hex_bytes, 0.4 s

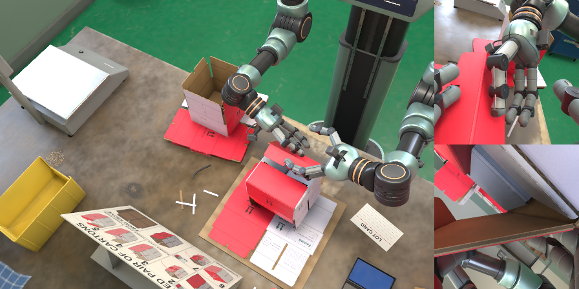R 114 936 532, 69 36 -63, 25 70 67, 37, tips 0 -28 146, 12 26 146, -12 27 146. L 114 873 502, -68 35 64, 59 -26 77, 90, tips 0 54 146, 12 -52 147, -12 -53 146. Base. Camera 1151, -10 85 51, 99 12 0

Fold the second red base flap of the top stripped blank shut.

83A7EA8187F67F394CB2880080080080080080080080080080F71F7F880080080049B800800800800800800800800800800800800
